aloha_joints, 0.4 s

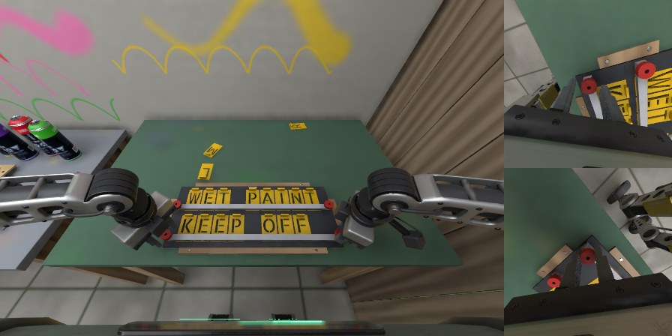R joints 64 69 -94 136 -117 78 -169, 272 -236 43, 0 0 -100, -87 50 0, 24. L joints 69 68 -100 137 -117 77 133, 270 230 45, 0 0 -100, 87 -50 0, 41. Torso joints 485. Base. Head 0 50. Camera 117 0 494, 65 0 -76, 0 -100 0
[1.211, 1.181, -1.739, 2.382, -2.035, 1.337, 2.317, 0.37, 1.114, 1.204, -1.636, 2.376, -2.047, 1.361, -2.958, 0.22, 0.485, 0.000, 0.000, 0.000, -0.001, 0.868]

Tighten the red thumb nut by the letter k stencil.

[1.194, 1.175, -1.747, 2.366, -2.056, 1.322, 2.316, 0.37, 1.100, 1.198, -1.644, 2.364, -2.064, 1.349, -2.958, 0.00, 0.485, 0.000, 0.000, 0.000, -0.002, 0.868]
